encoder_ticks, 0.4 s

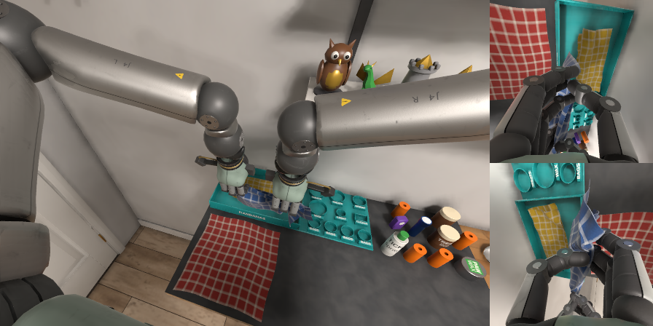R joints 116 5 -111 108 -69 2 11, 507 27 179, 31 0 -95, -95 0 -31, 0, tips 0 13 120, 23 24 147, 0 12 142, -23 18 146. L joints 121 37 -118 125 -67 -4 -5, 507 166 183, 32 0 -95, 95 0 32, 0, tips 0 3 143, 23 1 143, 0 -12 148, -23 2 143. Torso joints 789. Base. Camera 134 27 650, 69 22 -69, 31 -95 0
3368,2107,788,3271,1267,2066,2174,0,0,13,120,23,24,147,0,12,142,-23,18,146,3421,2467,701,3473,1285,2005,1992,0,0,3,143,23,1,143,0,-12,148,-23,2,143,789,0,0,2048

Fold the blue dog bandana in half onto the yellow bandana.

3353,2031,763,3160,1287,2059,2143,0,0,15,117,23,24,147,0,3,138,-23,18,146,3406,2520,673,3431,1309,1960,1892,0,0,-8,137,23,1,143,0,2,143,-23,2,143,790,0,0,2048
